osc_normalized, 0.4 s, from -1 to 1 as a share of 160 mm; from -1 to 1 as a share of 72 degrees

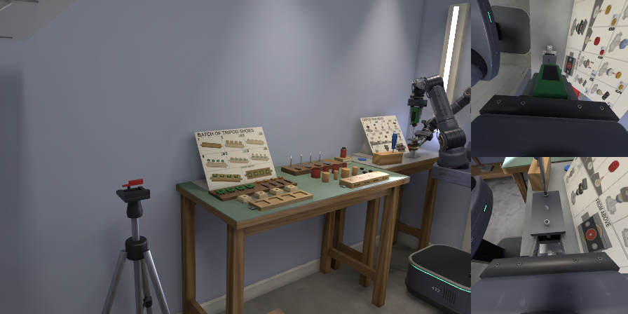R 439 -126 89, -1 82 -58, 100 1 0, 39. L 437 -59 285, 1 0 -100, 100 1 1, 42. Base. Camera -902 2296 548, 81 -54 -23, -55 -84 2

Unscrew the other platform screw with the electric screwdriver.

[0.000, 0.000, 0.000, 0.000, 0.000, 0.000, 0.49, 0.001, -0.001, 0.005, 0.000, 0.000, 0.000, 0.46, 0.000, 0.000, 0.000]
